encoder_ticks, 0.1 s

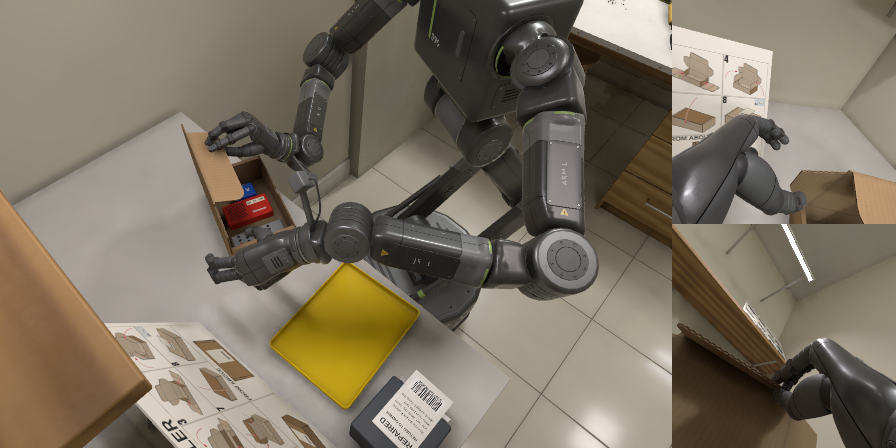R joints 45 12 -76 78 -90 -71 117, 577 25 1025, 99 10 3, -3 -1 100, 0, tips 16 41 123, 26 54 127, 6 55 126, -10 43 56, -22 42 51. L joints 49 61 -49 100 53 -35 88, 593 265 1017, 39 -72 -57, -88 -47 0, 66, tips 15 -6 125, 24 -87 125, 6 -87 126, -10 -40 66, -22 -39 60. Torso joints 320. Base. Camera 572 712 1664, -20 -55 -81, -94 33 1
2558,2179,1180,2935,1025,1239,3382,0,16,41,123,26,54,127,6,55,126,-10,43,56,-22,42,51,2604,2737,1494,3183,2649,1650,3048,66,15,-6,125,24,-87,125,6,-87,126,-10,-40,66,-22,-39,60,320,0,0,2048

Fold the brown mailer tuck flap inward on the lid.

2554,2210,1198,3045,1126,1281,3265,0,16,40,123,26,56,127,6,56,126,-10,43,56,-22,42,51,2602,2741,1495,3189,2648,1649,3052,52,15,-14,125,24,-81,125,6,-81,126,-10,-40,65,-21,-39,59,320,0,0,2048
